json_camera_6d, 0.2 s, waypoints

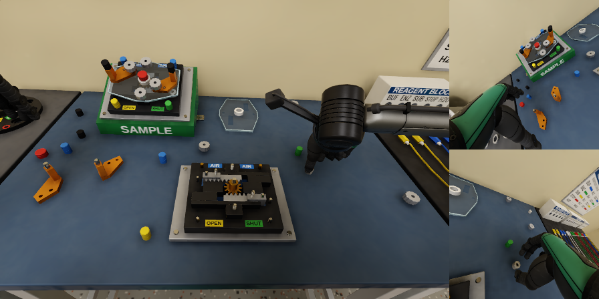R 196 26 486, -2 68 73, 61 -57 55, 31, tips 15 24 124, 24 69 125, 6 70 125, -10 40 66, -22 39 59. L -318 -19 324, -6 72 69, 10 69 -72, 96, tips 15 12 123, 21 -106 124, 4 -106 125, -13 -107 122, -28 -104 102. Base. Head -16 32. Camera 379, 6 -73 -69
{"right": {"position": [0.196, 0.026, 0.486], "rotation": [-0.789, -0.459, 0.408, 0.614, -0.567, 0.549], "gripper": 0.031, "thumb": [0.015, 0.024, 0.124], "index": [0.024, 0.069, 0.125], "middle": [0.006, 0.070, 0.125], "ring": [-0.010, 0.040, 0.066], "little": [-0.022, 0.039, 0.059]}, "left": {"position": [-0.318, -0.019, 0.324], "rotation": [0.993, -0.028, 0.111, 0.099, 0.688, -0.719], "gripper": 0.096, "thumb": [0.015, 0.012, 0.123], "index": [0.021, -0.106, 0.124], "middle": [0.004, -0.106, 0.125], "ring": [-0.013, -0.107, 0.122], "little": [-0.028, -0.104, 0.102]}, "base": [0.000, 0.000, 0.000], "head": [-0.273, 0.557]}

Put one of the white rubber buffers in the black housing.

{"right": {"position": [0.196, 0.030, 0.491], "rotation": [-0.788, -0.461, 0.408, 0.615, -0.567, 0.547], "gripper": 0.032, "thumb": [0.015, 0.024, 0.124], "index": [0.024, 0.069, 0.125], "middle": [0.006, 0.069, 0.125], "ring": [-0.010, 0.040, 0.066], "little": [-0.021, 0.039, 0.059]}, "left": {"position": [-0.318, -0.020, 0.324], "rotation": [0.993, -0.028, 0.110, 0.099, 0.688, -0.719], "gripper": 0.096, "thumb": [0.015, 0.012, 0.123], "index": [0.021, -0.106, 0.124], "middle": [0.004, -0.107, 0.125], "ring": [-0.013, -0.107, 0.122], "little": [-0.028, -0.104, 0.102]}, "base": [0.000, 0.000, 0.000], "head": [-0.275, 0.556]}
